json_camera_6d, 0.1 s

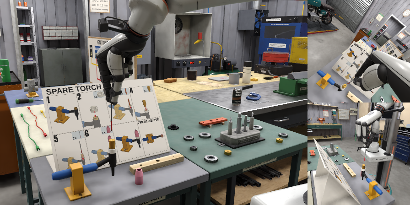R -120 -17 799, -7 95 31, -60 -29 74, 0, tips 22 53 177, 24 72 178, 9 63 94, -14 59 84, -30 58 76. Base. Camera 459, 1 -97 -25
{"arm": {"position": [-0.120, -0.017, 0.799], "rotation": [-0.795, 0.137, -0.591, -0.602, -0.289, 0.744], "gripper": 0.000, "thumb": [0.022, 0.053, 0.177], "index": [0.024, 0.072, 0.178], "middle": [0.009, 0.063, 0.094], "ring": [-0.014, 0.059, 0.084], "little": [-0.030, 0.058, 0.076]}, "base": [0.000, 0.000, 0.000]}

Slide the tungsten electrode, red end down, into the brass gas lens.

{"arm": {"position": [-0.120, -0.008, 0.802], "rotation": [-0.795, 0.140, -0.590, -0.603, -0.277, 0.748], "gripper": 0.000, "thumb": [0.024, 0.061, 0.174], "index": [0.024, 0.072, 0.177], "middle": [0.009, 0.063, 0.094], "ring": [-0.014, 0.059, 0.084], "little": [-0.030, 0.058, 0.076]}, "base": [0.000, 0.000, 0.000]}
